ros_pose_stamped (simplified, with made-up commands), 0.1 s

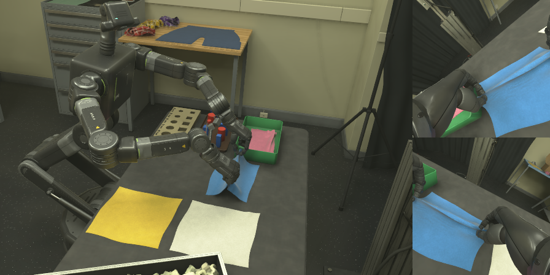R 646 -284 68, -1 24 -97, 100 0 -1, 0, tips 16 46 124, 16 61 125, 7 45 64, -10 43 57, -22 41 52. L 655 -89 69, 0 -1 -100, -100 0 0, 0, tips 16 -39 123, 17 -53 123, 7 -45 63, -10 -43 56, -22 -42 51. Base. Camera 812 -1432 932, -19 84 -51, 97 24 4
right_pose: {position: {x: 0.6460, y: -0.2838, z: 0.0682}, orientation: {x: -0.704, y: -0.700, z: -0.083, w: 0.089}}
right_gripper: {position: 0.0000}
right_thumb: {thumb_x: 0.0156, thumb_y: 0.0458, thumb_z: 0.1239}
right_index: {index_x: 0.0158, index_y: 0.0612, index_z: 0.1251}
right_middle: {middle_x: 0.0067, middle_y: 0.0447, middle_z: 0.0640}
right_ring: {ring_x: -0.0099, ring_y: 0.0427, ring_z: 0.0569}
right_little: {little_x: -0.0219, little_y: 0.0414, little_z: 0.0518}
left_pose: {position: {x: 0.6555, y: -0.0895, z: 0.0689}, orientation: {x: 0.706, y: -0.708, z: 0.004, w: 0.005}}
left_gripper: {position: 0.0000}
left_thumb: {thumb_x: 0.0158, thumb_y: -0.0388, thumb_z: 0.1227}
left_index: {index_x: 0.0167, index_y: -0.0533, index_z: 0.1234}
left_middle: {middle_x: 0.0068, middle_y: -0.0451, middle_z: 0.0625}
left_ring: {ring_x: -0.0101, ring_y: -0.0430, ring_z: 0.0558}
left_little: {little_x: -0.0218, little_y: -0.0417, little_z: 0.0511}
base: {forward: 0.0000, left: 0.0000, turn_left: 0.000}

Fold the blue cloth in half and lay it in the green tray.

right_pose: {position: {x: 0.6462, y: -0.2839, z: 0.0916}, orientation: {x: -0.704, y: -0.701, z: -0.083, w: 0.083}}
right_gripper: {position: 0.0005}
right_thumb: {thumb_x: 0.0156, thumb_y: 0.0507, thumb_z: 0.1227}
right_index: {index_x: 0.0157, index_y: 0.0572, index_z: 0.1240}
right_middle: {middle_x: 0.0059, middle_y: 0.0441, middle_z: 0.0651}
right_ring: {ring_x: -0.0100, ring_y: 0.0420, ring_z: 0.0570}
right_little: {little_x: -0.0210, little_y: 0.0408, little_z: 0.0529}
left_pose: {position: {x: 0.6555, y: -0.0887, z: 0.0925}, orientation: {x: 0.706, y: -0.708, z: 0.007, w: 0.008}}
left_thumb: {thumb_x: 0.0168, thumb_y: -0.0478, thumb_z: 0.1196}
left_index: {index_x: 0.0177, index_y: -0.0455, index_z: 0.1203}
left_middle: {middle_x: 0.0068, middle_y: -0.0445, middle_z: 0.0628}
left_ring: {ring_x: -0.0105, ring_y: -0.0425, ring_z: 0.0562}
left_little: {little_x: -0.0214, little_y: -0.0417, little_z: 0.0512}
base: {forward: 0.0001, left: 0.0000, turn_left: 0.000}
